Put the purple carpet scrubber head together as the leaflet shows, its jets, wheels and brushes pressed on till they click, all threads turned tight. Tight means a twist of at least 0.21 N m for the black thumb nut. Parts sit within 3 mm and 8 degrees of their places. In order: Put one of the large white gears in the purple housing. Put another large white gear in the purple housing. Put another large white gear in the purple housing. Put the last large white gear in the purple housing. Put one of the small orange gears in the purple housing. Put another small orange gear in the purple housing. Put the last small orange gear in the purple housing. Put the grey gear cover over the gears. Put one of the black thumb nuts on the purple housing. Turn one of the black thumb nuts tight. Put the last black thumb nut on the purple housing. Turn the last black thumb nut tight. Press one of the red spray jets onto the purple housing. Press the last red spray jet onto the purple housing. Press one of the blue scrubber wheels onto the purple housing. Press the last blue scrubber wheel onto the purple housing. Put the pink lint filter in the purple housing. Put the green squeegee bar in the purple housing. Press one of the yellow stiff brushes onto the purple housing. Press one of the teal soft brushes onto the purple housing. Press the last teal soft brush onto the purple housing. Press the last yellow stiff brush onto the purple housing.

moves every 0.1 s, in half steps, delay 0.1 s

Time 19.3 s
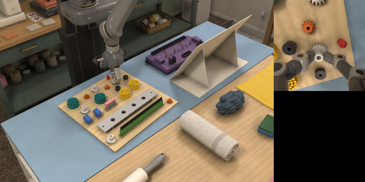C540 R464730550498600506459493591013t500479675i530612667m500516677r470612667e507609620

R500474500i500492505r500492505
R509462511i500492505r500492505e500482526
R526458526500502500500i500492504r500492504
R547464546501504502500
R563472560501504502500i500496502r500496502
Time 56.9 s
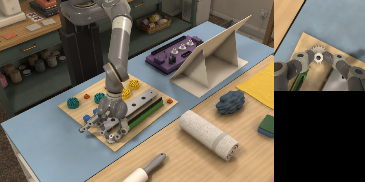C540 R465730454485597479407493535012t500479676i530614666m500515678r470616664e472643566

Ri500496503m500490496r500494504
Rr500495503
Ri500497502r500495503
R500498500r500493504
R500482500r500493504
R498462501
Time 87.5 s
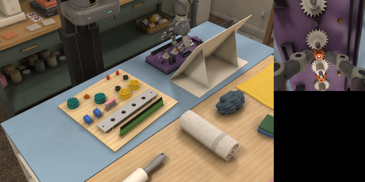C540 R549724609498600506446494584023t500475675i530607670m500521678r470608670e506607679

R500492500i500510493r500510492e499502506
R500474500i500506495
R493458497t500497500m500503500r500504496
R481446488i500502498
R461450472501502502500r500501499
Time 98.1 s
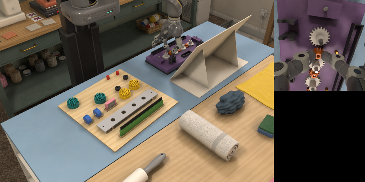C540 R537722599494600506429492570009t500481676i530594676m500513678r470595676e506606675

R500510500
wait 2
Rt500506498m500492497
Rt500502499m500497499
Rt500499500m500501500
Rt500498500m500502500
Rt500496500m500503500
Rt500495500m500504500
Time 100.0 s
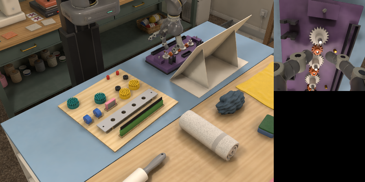C540 R536717599495600506429492570024t500475676i530623658m500522678r470624657e505602675

R475446471i500501500
R476458473e492484491
R483470480
R492486491
hold
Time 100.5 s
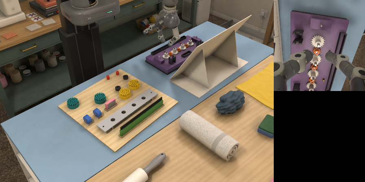C540 R531704592495600506429492570024t500475675i530625657m500522678r470625657e501595672

hold
R498500501
Rm500501500
Rt500491504i500495504m500510503r500495504
Rt500469508i500485512m500531506r500484512
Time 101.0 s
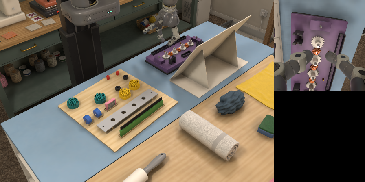C540 R530703592495600506429492570025t500475676i530625657m500523678r470625657e501595672

Rt500447504i500478515m500550504r500478515
R500500500t500442497i500475515m500551499r500474516
Rt500460494i500480511m500536495r500479511
Rt500479494i500487506m500522494r500487506
Rt500489496
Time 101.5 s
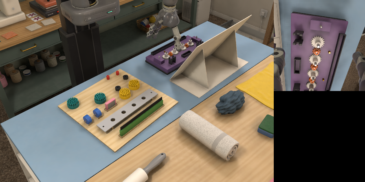C540 R530703592495600506429492570146t500414679i530595677m500583681r470594677e501595672

Rm500505498
R497500495t500501498i500495500m500497499r500495500
R485500472t500511499i500488500m500489499r500488500
R471500445i500489500m500489500r500488500
R459502422499500498500t500510499i500489499m500489499r500489499
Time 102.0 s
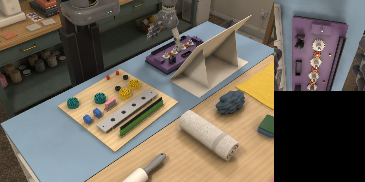C540 R528703588495600506429492570143t500415677i530582679m500582678r470582679e502595670

R451502410t500508500i500489500m500489500r500489500
R449502407497500499500t500507500i500489500m500489500r500489500
R450502404496500498500t500507500i500488500m500488500r500488500e514516432
R448500405t500507500i500489500m500488500r500488500
R449500407t500508500i500489500m500488500r500488500
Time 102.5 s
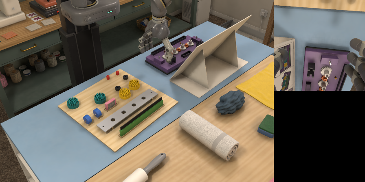C540 R515704562496600505428494570115t500427676i530565678m500564678r470564678e506597652

R449502407496502498500t500508500i500488500m500488500r500488500
R451502406t500509500i500488500m500488500r500488500
R451500406496500498500t500510500i500489500m500495500r500495500
R449502407496500498500t500511500i500495500m500495500r500495500e492522423
R449502407t500511500i500496500m500496500r500496500
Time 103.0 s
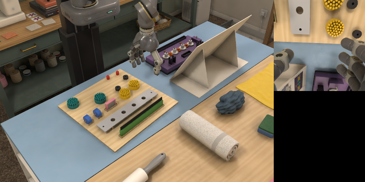C540 R502704536498600503429496570088t500438676i530548678m500550678r470549678e505601629

R449502407496500498500t500511500
R451500406t500498500i500499500m500499500r500499500
R449502407496500498500t500501500i500497500m500497500r500497500
R450508409t500503499i500499500m500499500r500499500
R452516412496502498500t500504499
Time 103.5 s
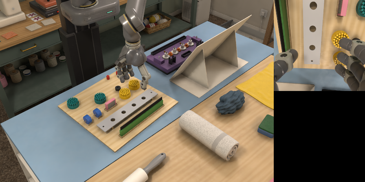C540 R488705510499600502428498570077t500445676i530545678m500545678r470545678e499607605

R464532435t500504500i500501500
R479548463t500501500i500500499
R495550484t500504500i500498500m500498500r500498500e504538483
R500540496t500501500i500500499m500499500r500499500
R500522500t500504500i500499500m500498500r500498500
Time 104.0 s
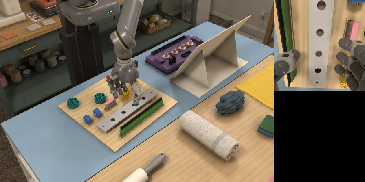C540 R481716497500600501429499570071t500450676i530544678m500545678r470545678e494617590

Rt500502500i500502500m500501500r500501500
hold
hold
R500514500r500501500
R498528501
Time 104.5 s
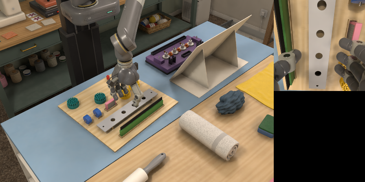C540 R482718497500600500429500570069t500452676i530546678m500545678r470545678e494618590

R499536503
R501534502498500501500
R500534500
R500536500
R499530498
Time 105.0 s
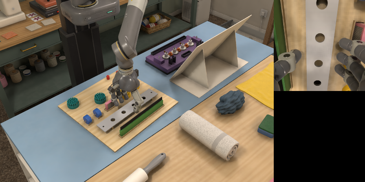C540 R481727497499600500429500570070t500452676i530546678m500545678r470545678e495623589

R500520500
R500510500
R500504500
hold
Rt500504500i500496500m500496500r500496500
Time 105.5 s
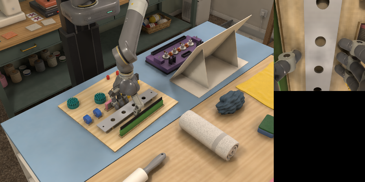C540 R482731497500600500429500570070t500452676i530546678m500545678r470545678e495626588

Rt500505500i500495500m500495500r500495500
Rt500505500m500495500r500495500
Rt500505500i500495500m500495500r500495500
Rt500505500i500495500m500495500r500495500
Rt500505500i500495500m500495500r500495500
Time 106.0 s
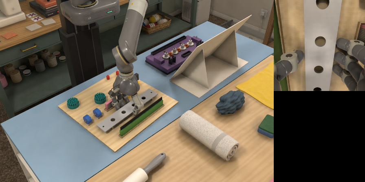C540 R481731497500600499429500570058t500458676i530540678m500539678r470539678e495626588

Rt500505500i500495500m500495500r500495500
Rt500501500i500500501m500499500r500499500
Rt500508498i500497499m500496499r500496499
Rt500516496i500493498m500493498r500493498
Rt500521494i500490497m500489497r500490497
Rt500520495i500491498r500490498
Rt500520495i500490498m500489498r500489498
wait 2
R500480500
R502460503
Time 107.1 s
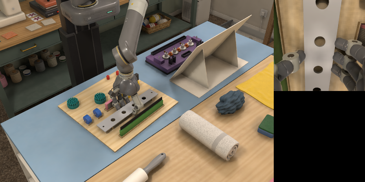C540 R481731497500600499429500570052t500461675i530537678m500536678r470536678e495626588

R509446518
R521444537
R538454561
R551468581500502500500
R557480592e540472586
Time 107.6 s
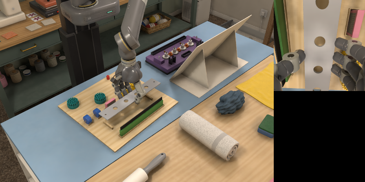C540 R486719505500600499429501570052t500461675i530537678m500536678r470536678e499616598

R557486592501502502500e536478588
R557490592e530478585
R557488592503502501500e522476585
R555488593
R557488592501502502500
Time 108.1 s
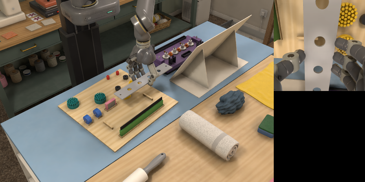C540 R502715531500600499431501572052t500461675i530537678m500536678r470536678e508608623

R557490592
R557488592
R557488592503502501500
R556488590e496488580
R556488590500502500500
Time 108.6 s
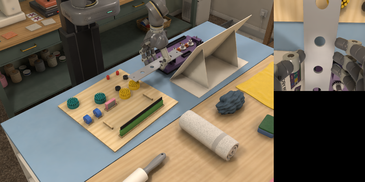C540 R517711557499600499432500573052t500461675i530537678m500536678r470536678e508602647

R557488592500502500500
R557488592503502501500
R556488590503502501500
R557490592e482494565
R557490592e481498564
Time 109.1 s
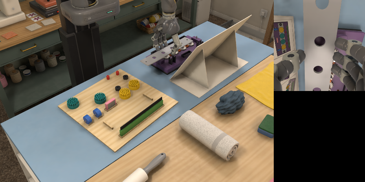C540 R533708582499600499434500575052t500461675i530537678m500536678r470536678e504598668

R557492592500502500500e481498557
R554498587e482500551
R544516571e492510536
R530532552e502520522
R515538524
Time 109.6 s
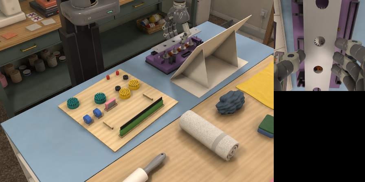C540 R547708606499600498435500576052t500461675i530537678m500536678r470536678e500599684

R503536505502500499500
R499522498
hold
hold
hold
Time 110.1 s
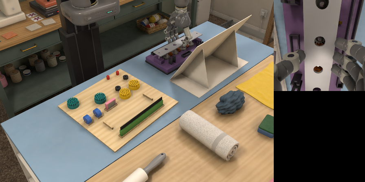C540 R549716609498600499435500576052t500461675i530537678m500536678r470536678e501603685

R500504500
R500510500502502499500
R500512500
R499514498
R499516498
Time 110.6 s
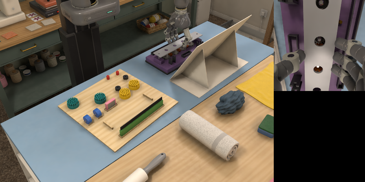C540 R549717610499600500435499576052t500461675i530537678m500536678r470536678e502604684

R500518500
R500520500
R500518500
R500510500
hold
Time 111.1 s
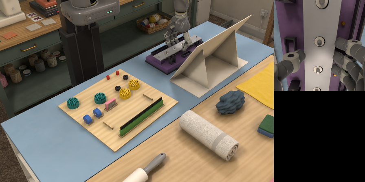C540 R549723610499600500435499576052t500461675i530537678m500536678r470536678e504607683

hold
Rt500515497i500492499m500492499r500492499
Rt500505500i500497500m500497500r500497500
Rt500499500i500501500m500501500r500501500
Rt500498500i500502500m500502500r500502500
Rt500497500i500503500m500503500r500503500
Rt500497500i500504500m500504500r500504500
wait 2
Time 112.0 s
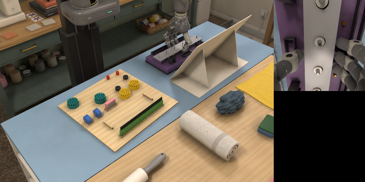C540 R549723610499600500435499576060t500457676i530541678m500540678r470540678e504607683

R499498498
R499484498t500498500m500501500
R499466498
R494448494t500499500r500501500
R484436486e482468502
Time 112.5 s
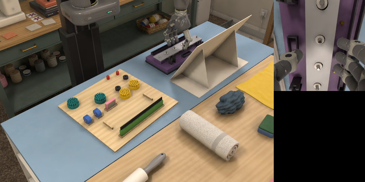C540 R549718609499600500435500576063t500456676i530542678m500542678r470542678e502605684

R478436476
R473446472
R476458473
R483470480
R491484489
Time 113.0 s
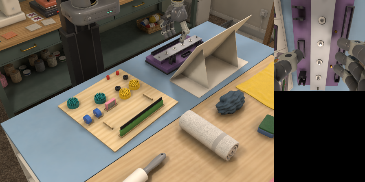C540 R543703603500600500435500576063t500456676i530542678m500542678r470542678e498596682

hold
hold
hold
Rt500497501i500505501m500503500r500505501
Rt500486504i500522502m500514503r500519502
Rt500469504i500547498m500530503r500554495
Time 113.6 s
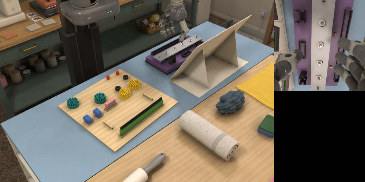C540 R542702602499600500435499576066t500454676i530545679m500544678r470545679e498595681

Rt500457500i500564486m500536501r500560489
Rt500464496i500551484m500534497r500558478
Rt500479495i500530486r500530484
Rt500491497i500515490r500515490
Ri500510492r500508494
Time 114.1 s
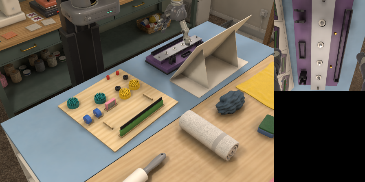C540 R542702602499600500435499576152t500410677i530614665m500589679r470618662e498595681

Ri500508494
R486502492500496500500t500508500i500506496m500492500
R463506478500492500500t500512500m500489500r500501499
R441510462500486500500m500490499
R426512449499478498500t500508499m500491499e505496478
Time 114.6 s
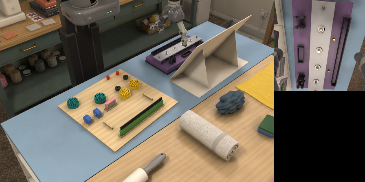C540 R537703599499600500432499573140t500417677i530624658m500580679r470624657e498594680

R417514446499472498500t500507499m500490499
R415516447500470500500t500507500m500489500
R417514446500468500500t500507500m500488500
R417514446498466501500t500507500m500488500
R418514448498466501500t500507499m500488500e513504457
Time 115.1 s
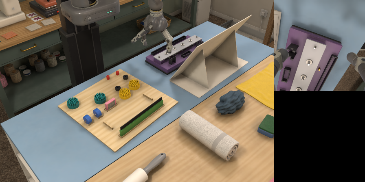C540 R515707583500600500414500551114t500427676i530623659m500564678r470625657e499592671

R416514449498466501500t500508499m500488500e513506452
R418514448498466501500t500508499m500488500e510504444
R417514446500468500500t500509500m500488500e510504437
R415514447500470500500t500509500m500488500
R418516448498472501500t500510500m500488500
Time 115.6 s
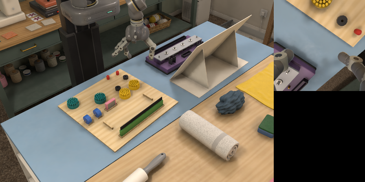C540 R492711568501600500402501520085t500438676i530623659m500546678r470625657e502592655

R425520452498476501500t500510500m500488500
R439526463498482501500t500510500m500490500
R462530477499488503500t500512500m500495500
R485532491t500512500m500496500e511526476
R497526499500498500500t500512500m500498500e511520491
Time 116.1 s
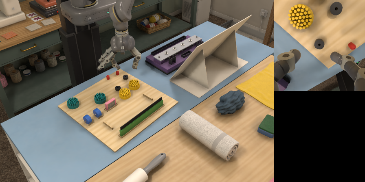C540 R476718558500600500400500502057t500452676i530623659m500532678r470625657e504596637

R500512500t500512500
Rt500502500m500496499r500499501
Rt500506499i500499501m500487497r500495504
Rt500502500i500502498m500499500r500499500
R500510500t500508498i500500499m500493498r500498502
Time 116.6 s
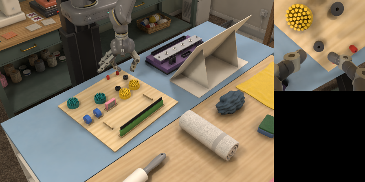C540 R476720558500600500400500501037t500463676i530623659m500524677r470622659e505598636

R500528500t500501500i500502498m500506501r500503497
R500538500498500501500t500502500i500504496m500506501
R500538500t500500501i500505496
R500534500i500505496
R499526498i500503497
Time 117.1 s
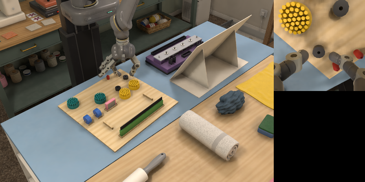C540 R476728558500600500400500501039t500467675i530622659m500529678r470624657e507602633

R500516500
hold
Ri500503497
Rt500504500i500503497m500496500
Rt500505500
Rt500505500m500496500
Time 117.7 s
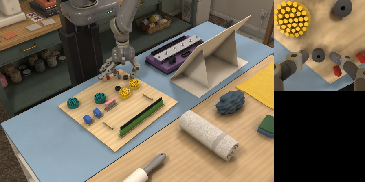C540 R476732558500600499400500501039t500468676i530622659m500530678r470624657e508605632

Rt500505500i500503497m500496500
Rt500505500m500496500
Rt500505500m500496500
Rt500505500m500496500
Rt500505500m500496500
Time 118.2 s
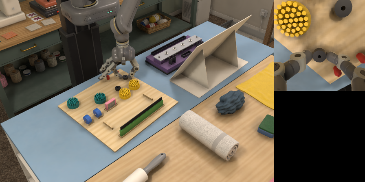C540 R476732558500600499400500501025t500475676i530621660m500523678r470624657e508605632

Rt500502499i500503497m500497499r500500501
Rt500505498i500501499m500491497r500498502
Rt500508497i500496503m500485495r500493506
Rt500508497i500493505m500486495r500491508
Rt500509497i500493505m500485495r500491507
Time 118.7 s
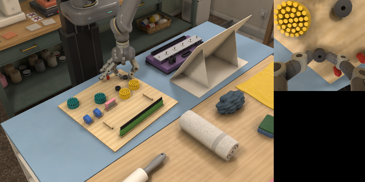C540 R476732558500600499400500501022t500477676i530618663m500522678r470620661e508605632

Rt500510497i500496503r500494504
Rr500495504
Ri500501499r500495503
Rt500509497r500494504
R500498500
